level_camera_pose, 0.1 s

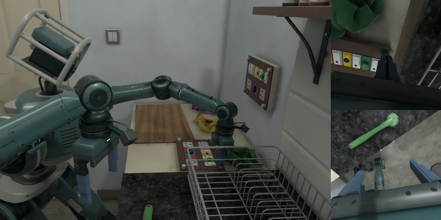R -139 368 505, 0 100 0, -29 0 -96, 110. L 228 554 899, 0 100 1, 4 1 -100, 4. Base. Camera 617, 1 36 93, 100 -2 0
R465592376500600500471500404110 L557639475500600501504501400004 B500500500

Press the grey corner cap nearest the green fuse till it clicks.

L557640475500600501504501400007
